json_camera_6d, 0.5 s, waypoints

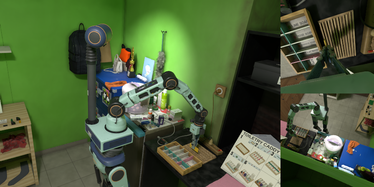R 392 383 1522, -7 93 37, 84 -15 53, 3. Base. Camera 920, 8 -92 -38
{"arm": {"position": [0.392, 0.383, 1.522], "rotation": [-0.545, -0.350, 0.762, 0.835, -0.147, 0.530], "gripper": 0.003}, "base": [0.000, 0.000, 0.000]}

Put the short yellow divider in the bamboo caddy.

{"arm": {"position": [0.368, 0.403, 1.432], "rotation": [-0.553, -0.352, 0.756, 0.829, -0.144, 0.540], "gripper": 0.000}, "base": [0.000, 0.000, 0.000]}
